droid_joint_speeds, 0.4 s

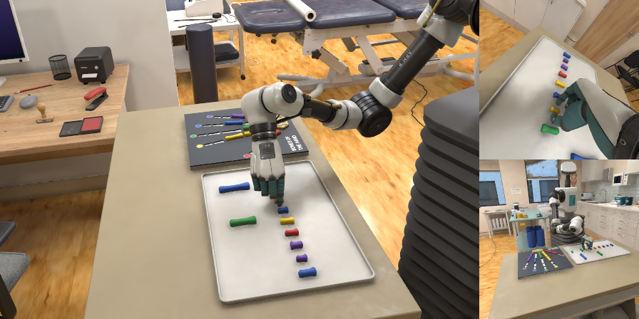R joints 25 18 97 53 -100 -46, 489 -225 823, -8 4 -100, 47 88 0, 11, tips 15 28 125, 15 65 126, 7 43 74, -10 40 66, -22 39 59. Torso joints 320. Base. Camera 957 502 1458, -39 -76 -52, -87 48 -6

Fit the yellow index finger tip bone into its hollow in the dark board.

[-0.01, 0.00, -0.02, -0.01, 0.03, 0.00, 1.00, 0.000, 0.018, -0.001, 0.003, -0.022, 0.002, 0.000, 0.000, 0.000, 0.000, 0.000, 0.000, 0.000, 0.000, 0.000, 0.000, 0.000, 0.000, 0.000]
